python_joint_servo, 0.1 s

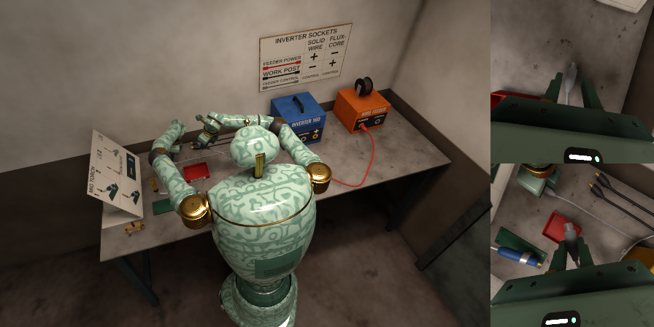R joints 103 -2 -80 78 -134 98 9, 541 127 1018, 30 28 -91, 66 -75 -1, 21. L joints 105 22 -117 52 -121 101 -92, 650 313 878, 0 38 -93, 100 -2 -1, 37. Torso joints 259. Base. Camera -515 217 2020, 65 -18 -74, -30 -95 -3
right.servo_j([1.806, -0.027, -1.391, 1.366, -2.341, 1.702, 0.152])
right.gripper.move(0.021)
left.servo_j([1.841, 0.379, -2.046, 0.908, -2.118, 1.755, -1.600])
left.gripper.move(0.037)
torso.move(0.259)
base.move(0.000, 0.000, 0.000)

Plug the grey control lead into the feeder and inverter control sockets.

right.gripper.move(0.000)
left.servo_j([1.792, 0.370, -2.039, 0.882, -2.121, 1.711, -1.577])
